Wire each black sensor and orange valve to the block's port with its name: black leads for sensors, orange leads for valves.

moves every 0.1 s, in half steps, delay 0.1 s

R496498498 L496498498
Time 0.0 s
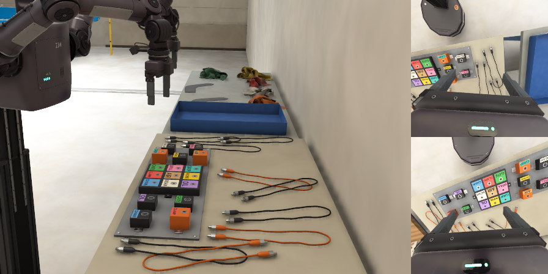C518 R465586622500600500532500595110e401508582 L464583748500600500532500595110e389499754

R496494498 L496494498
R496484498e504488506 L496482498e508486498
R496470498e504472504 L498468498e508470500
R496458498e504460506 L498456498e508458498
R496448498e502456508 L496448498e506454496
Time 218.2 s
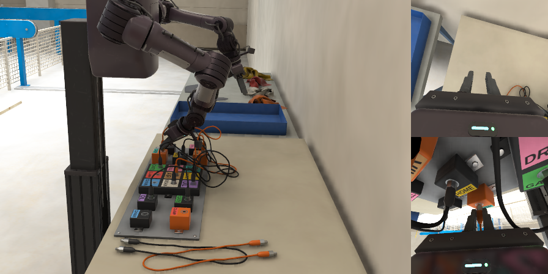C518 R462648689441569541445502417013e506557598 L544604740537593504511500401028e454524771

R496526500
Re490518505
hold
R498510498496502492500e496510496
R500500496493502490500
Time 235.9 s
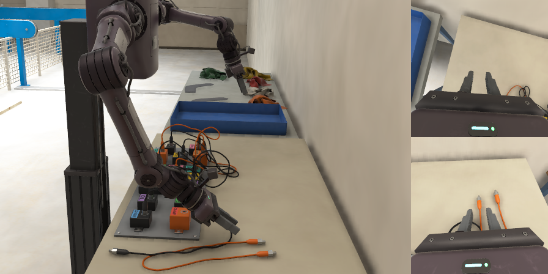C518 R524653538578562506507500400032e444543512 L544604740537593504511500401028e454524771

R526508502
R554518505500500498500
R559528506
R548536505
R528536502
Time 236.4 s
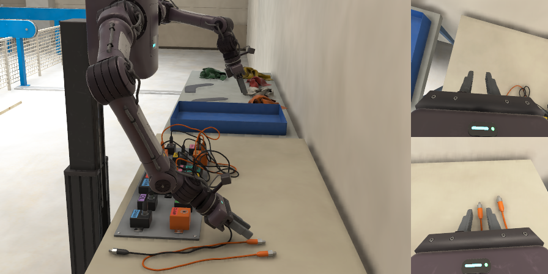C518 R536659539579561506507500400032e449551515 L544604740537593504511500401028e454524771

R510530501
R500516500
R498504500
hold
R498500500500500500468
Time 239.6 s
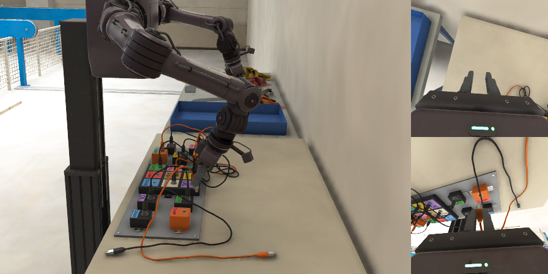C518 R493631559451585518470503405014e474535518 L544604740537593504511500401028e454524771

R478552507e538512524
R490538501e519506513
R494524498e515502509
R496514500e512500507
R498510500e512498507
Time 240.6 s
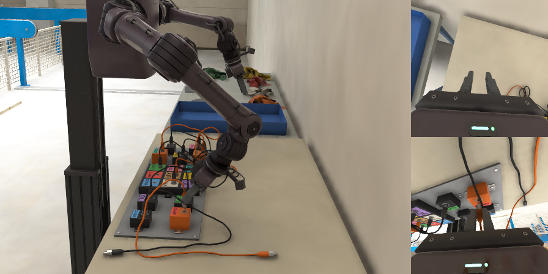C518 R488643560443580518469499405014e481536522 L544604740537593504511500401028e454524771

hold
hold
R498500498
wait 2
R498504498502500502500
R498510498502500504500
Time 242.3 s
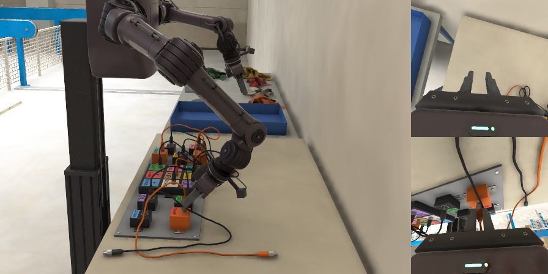C518 R489646560439576520468500405014e485539526 L544604740537593504511500401028e454524771

R494518498
R494522498
R494526498
R494528498
hold
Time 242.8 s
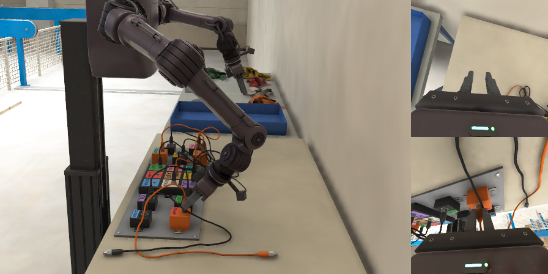C518 R489648560438576520468500405014e486541527 L544604741537593504511500401028e454524771

R494522498
R496510498498500492500
R498500496497500488500
R498498496
hold
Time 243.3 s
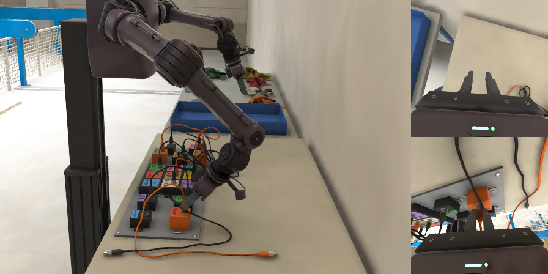C518 R488648560441578520468500405014e483540525 L544604740537593504511500401028e454524771

R500496498
hold
R500496498498500498500
hold
hold
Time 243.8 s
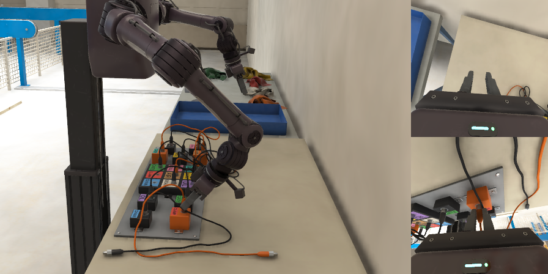C518 R488648560442579519468500405014e483539524 L544604740537593504511500401028e454524771

R500496496500500500515
hold
hold
hold
hold
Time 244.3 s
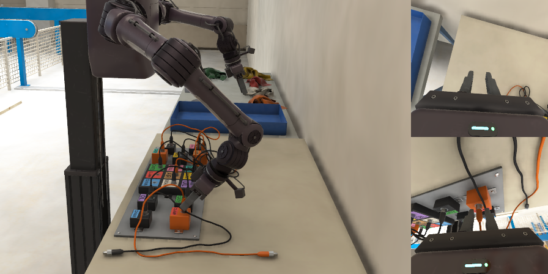C518 R488648560442579519468500405029e483539524 L544604740537593504511500401028e454524771

hold
hold
hold
R514474495
R529444488e516460501
R527416480e510436493
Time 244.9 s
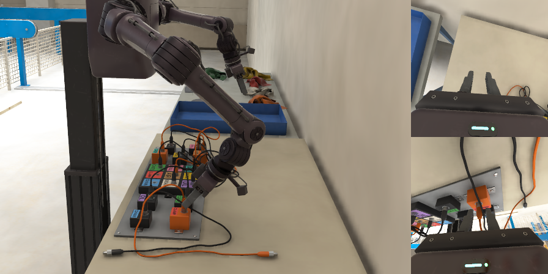C518 R492642559442579519468500405029e484535524 L544604740537593504511500401028e454524771

R510402473498502500504e487434481
R482414461486514505500e468444474
R457438451475528510500e458456475
R451462455463540514500e467476480
R458482465455548515500e479486487
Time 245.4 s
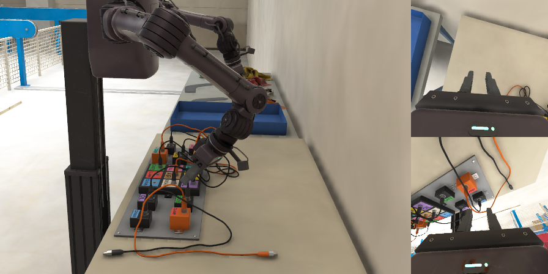C518 R487622549441579517451481415033e475521517 L544604740537593504511500401028e454524771

R466494470453550515500e490490495
R470496474451550515500e498490498
R470500476451550513500e500490502
R471502478451550511500e498494500
R471504478451550511500
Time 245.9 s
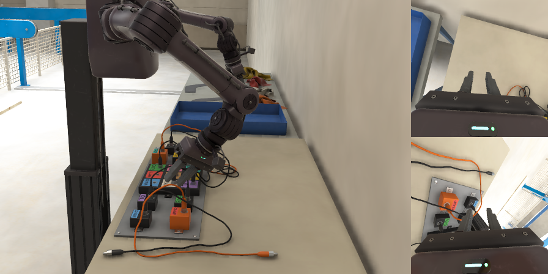C518 R478622541437577509425442470033e472519516 L544604740537593504511500401028e454524771

R469506478449550511500e502500500
R471508478448550509500e504498502
R473510480448548507500e504502504
R473512480448548507500
R473514480448548507500
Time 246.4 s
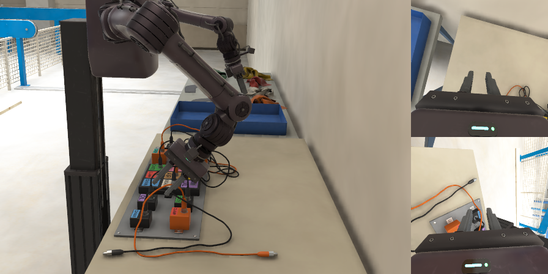C518 R471625535433574503431437536033e471520515 L544604740537593504511500401028e454524771

R473516480446548505500
R471518480446548503500
R471522482446546503500
R471526480446546501500
R471532478446546501500
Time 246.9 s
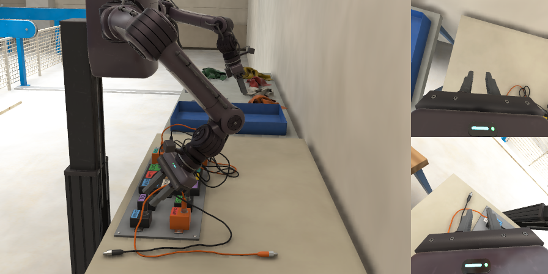C518 R464631530430572496458464583033e470524515 L544604740537593504511500401028e454524771

R469542478446546501500
R469562478452540499500
R471578480462530498500
R479578485478516499500
R488566493e513550517
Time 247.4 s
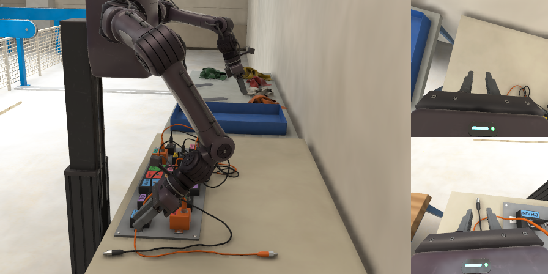C518 R457648525428569491488500599033e476534519 L544604740537593504511500401028e454524771

R494538496500500498500e502532508
hold
hold
hold
R470506498500498500500
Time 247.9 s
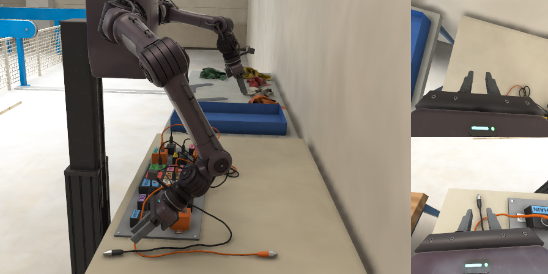C518 R456653524429569491488500599033e476538520 L544604740537593504511500401028e454524771

R443518493500496498500e467512486
R441530492502496498500e457524487
R451536491502496500500e476528497
R470536494500498500500
R488532499
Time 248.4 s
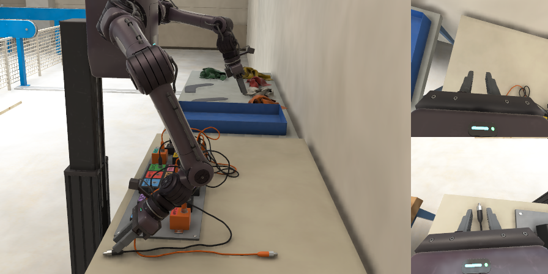C518 R443662522429570489485500599033e469544518 L544604740537593504511500401028e454524771

R498518500
hold
R498500500
R496500500500500500467
hold
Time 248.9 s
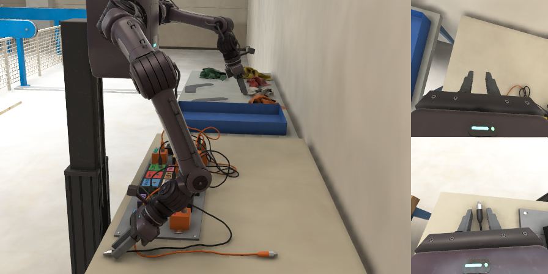C518 R443664522429570489485500599033e470546519 L544604740537593504511500401028e454524771

hold
hold
hold
hold
hold
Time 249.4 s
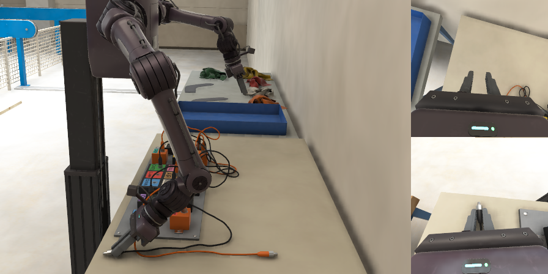C518 R444664522429569489485500599013e470546519 L544604740537593504511500401028e454524771

hold
R498470502
R498440504
R501418516
R504404534504498498500
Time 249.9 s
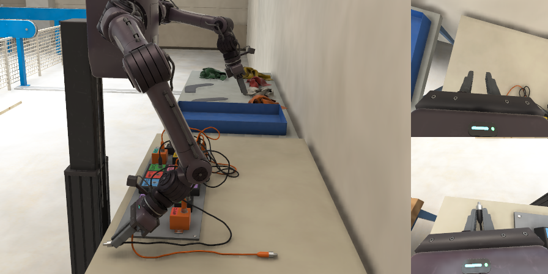C518 R444652524429570489485500599013e465538515 L544604740537593504511500401028e454524771

R505404556519490491500
R508414572537482484500
R509430578551478477500
R511448579558476470500
R511462577560478466500
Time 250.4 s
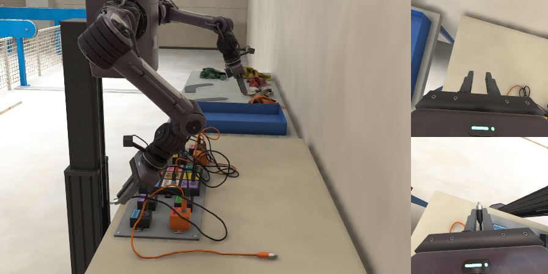C518 R447630545447584510463466587013e440525509 L544604740537593504511500401028e454524771

R511470575558482462500
R511476575556488458500e401470518
R511480577555494456500e407468524 Le506496500
R511484581553500453500e408472532
R511488583549506449500e408476538
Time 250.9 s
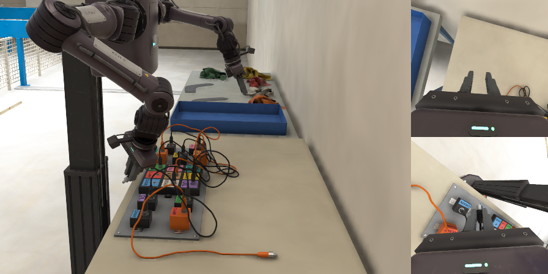C518 R451625566480584551439449560013e413518515 L544604740537593504511500401028e454524771

R514490589543518445500e411476546
R511494587533526448500e417482549
R508498562518522463500
R504500534507516480500
R503504522503512488500
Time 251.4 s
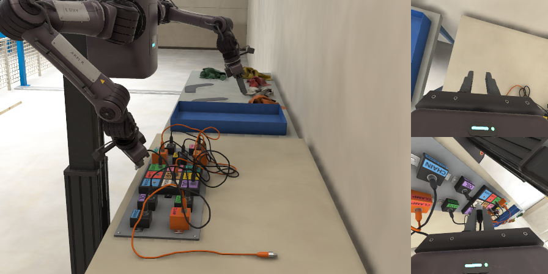C518 R453624583517573566432459562013e395514525 L544604740537593504511500401028e455524771

R503504522501512488500
R501502522501512490500
R499500522501512490500e498494504
R499502516499510490500e529480480
R499504512497510490500e589468444
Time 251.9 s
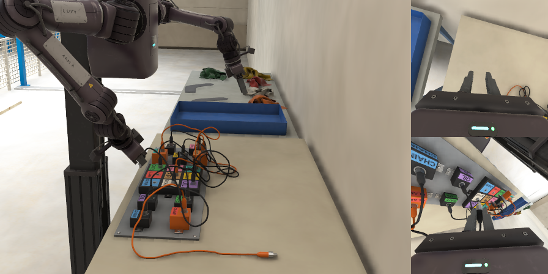C518 R455624589532570564436467569013e395512525 L544604740537593504511500401028e455524771

R503502522501512488500e638482423
R506502536499516488500e646524433
R507506542495522488500e639568447
R505506542493526488500
R501506542491526489500
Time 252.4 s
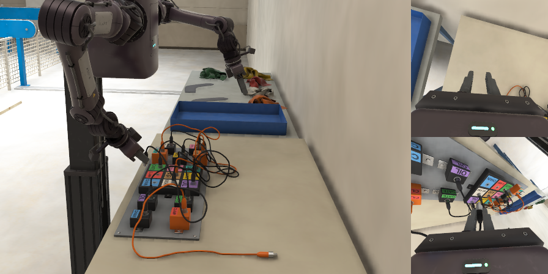C518 R457626597548567556445474579013e431523510 L545604740537593504511500401028e455524771

R500508540489524489500e581652517
R502510540490522493500e546644535
R504514538488522497500e515626545
R504514536486520499500e491610551
R504514536486520499500e475600556
